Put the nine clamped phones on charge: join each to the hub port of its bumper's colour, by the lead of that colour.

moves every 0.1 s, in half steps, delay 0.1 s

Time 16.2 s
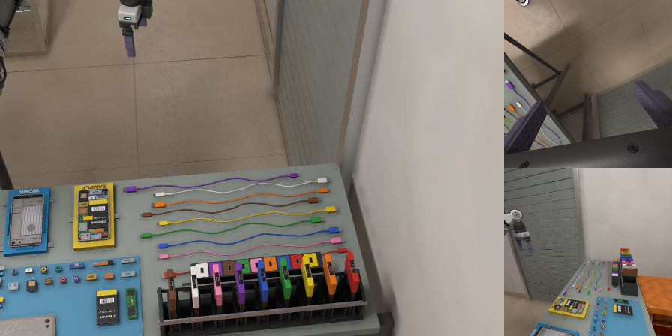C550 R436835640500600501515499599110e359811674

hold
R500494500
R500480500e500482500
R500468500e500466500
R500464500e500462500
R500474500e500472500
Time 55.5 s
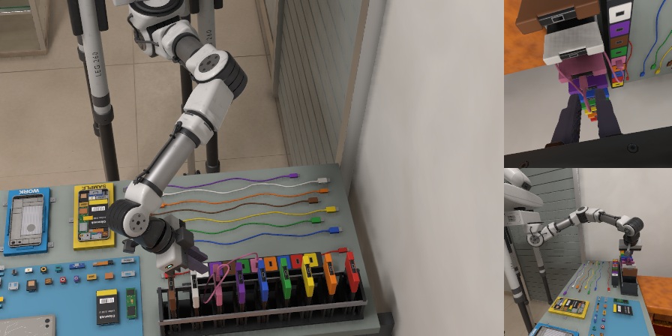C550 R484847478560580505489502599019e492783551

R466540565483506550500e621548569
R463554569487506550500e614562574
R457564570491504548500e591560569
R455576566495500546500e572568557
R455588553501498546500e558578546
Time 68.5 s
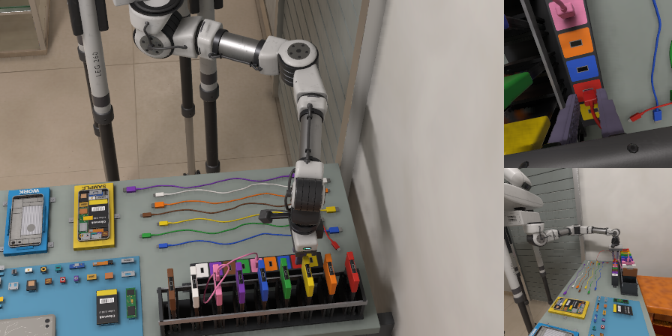C550 R539879503500600500488500599023e537812593

hold
hold
hold
hold
hold
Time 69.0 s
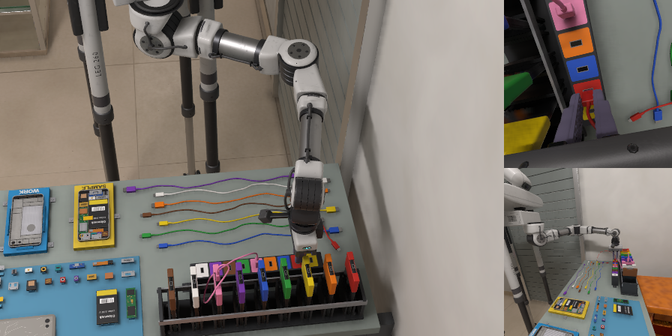C550 R539879503500600500488500599015e537811594

R500504500
R500508500
R500514500
R500520500
R500528500
R500534500502500501500
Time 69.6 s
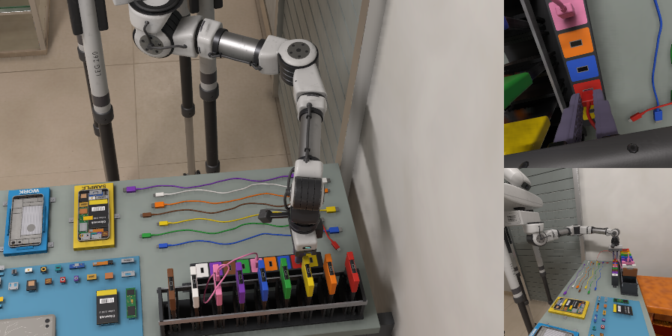C550 R539879503501600499488501599015e537812594

R500534500
R500526500
R500516500
R502506501
R502502501
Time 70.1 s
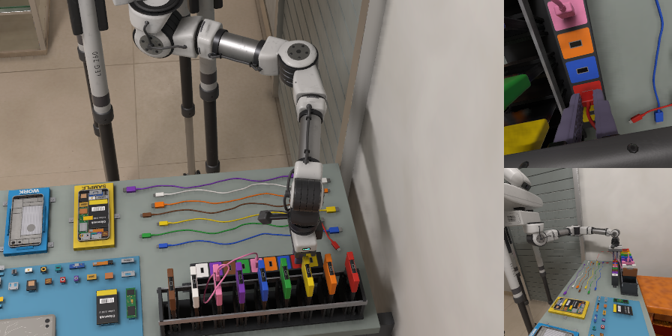C550 R538880503501600500488500599015e537813594

R503500500
R501498498
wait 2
R502498501500500500510
R502498501500500500508e500492497
hold
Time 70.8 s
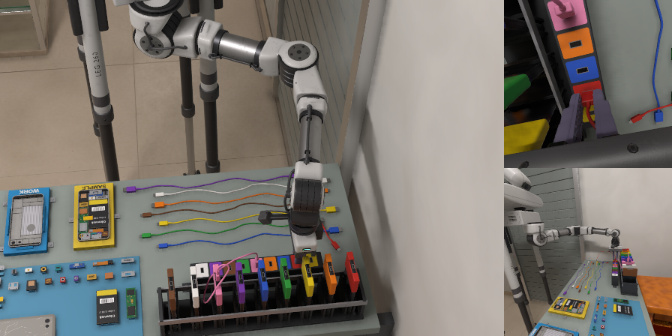C550 R538880503500600500488500599015e537813594

hold
R500500500
hold
R496486499
R487460498
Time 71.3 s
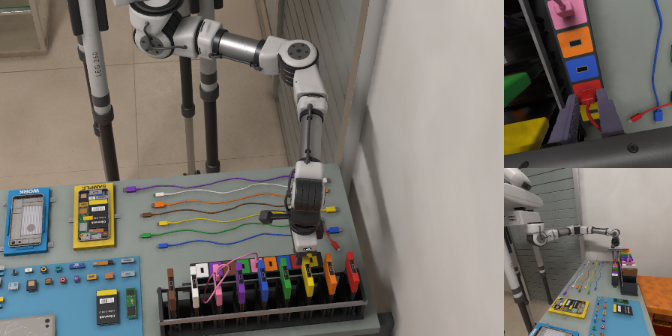C550 R539879504500600500488500599023e537812594

R480430500498506499500
R477408508496516499500e501452518
R484416521490538497496e507454540
R499446537483568492500e517478570
R511474546480586487500e521500588
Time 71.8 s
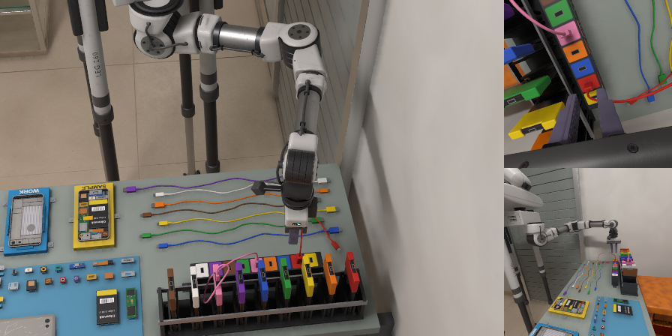C550 R534860506502600494509506599022e537802598

R515490546479592484500e518512592
R515500544483592480500e513518585
R514504538485592474500e508518579
R515508534486592469500e503516572
R515514529489590464500e501516566
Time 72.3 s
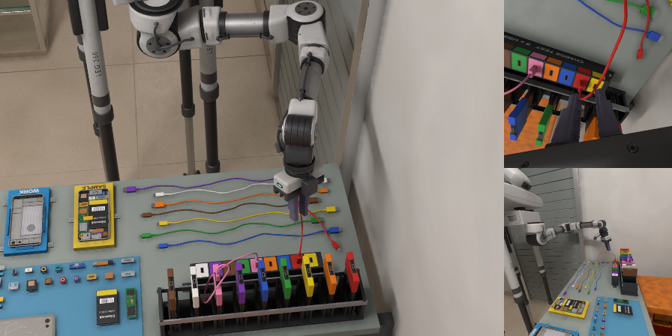C550 R538859518507596474583509555019e542805622

R513518525492588461500e499516562
R514520521494586458500e497514558
R517522518497586455500e495512549
R518522516499584452500e494506548
R519524514500582447500e493502540
